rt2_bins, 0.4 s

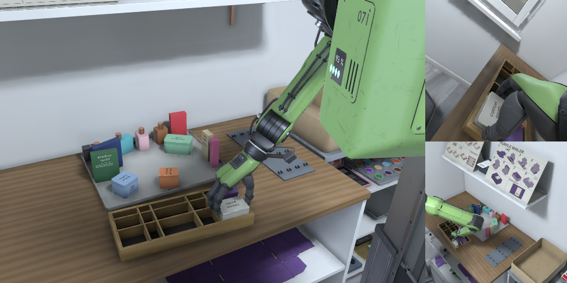R 186 -352 53, 2 -3 -100, 95 32 1, 70, tips 17 6 125, 21 91 125, 4 90 126, -10 40 66. Base. Camera 336 419 662, -11 -87 -48, -99 11 2

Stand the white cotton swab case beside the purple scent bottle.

0 128 128 130 128 128 128 109 128 128 128 128 128 128 128 128 128 128 128 128 128 128 128
